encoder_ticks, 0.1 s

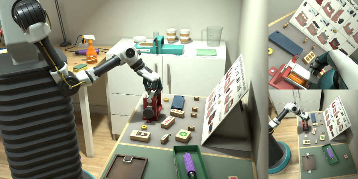R joints 14 -1 98 -25 -82 37, 492 -291 112, 0 -1 -100, 76 -65 1, 15, tips 15 32 124, 24 62 125, 6 62 125, -10 43 56, -22 42 51. Torso joints 424. Base. Camera -117 -1439 728, 37 83 -42, 90 -43 -4
2207,2034,3159,1764,1115,2470,15,15,32,124,24,62,125,6,62,125,-10,43,56,-22,42,51,424,0,0,2048

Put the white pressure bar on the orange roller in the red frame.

2205,2034,3155,1764,1120,2473,2,15,33,123,24,62,125,7,61,125,-10,44,55,-22,42,51,424,0,0,2048
